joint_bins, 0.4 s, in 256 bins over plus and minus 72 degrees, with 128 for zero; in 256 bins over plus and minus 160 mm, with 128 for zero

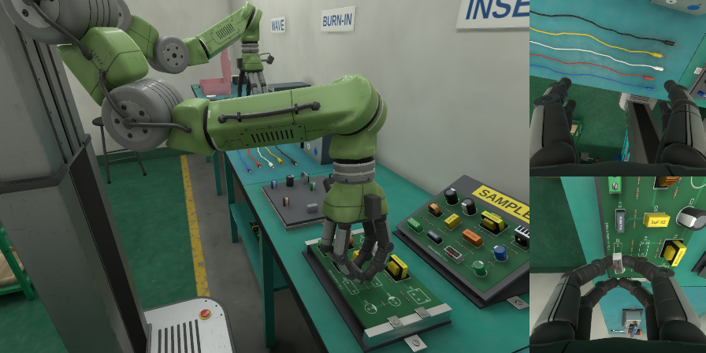R joints 23 -15 32 81 130 113 118, 401 -395 882, 0 -24 -97, 100 1 0, 9, tips 19 -12 147, 18 13 146, -18 8 145, -18 -7 145. L joints 23 -19 63 70 117 151 -166, 430 348 1017, -1 0 -100, 18 -98 0, 126, tips 18 74 147, 18 -74 147, -18 -74 147, -18 74 147. Torso joints 847. Base. Camera 165 -694 1227, 25 86 -44, 96 -29 -3

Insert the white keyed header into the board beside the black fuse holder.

128 131 123 125 131 121 133 0 128 128 128 128 130 129 128 130 129 128 126 128 128 128 128 128 128 128 128 255 128 128 128 128 128 128 128 128 128 128 128 128 128 128 128 128
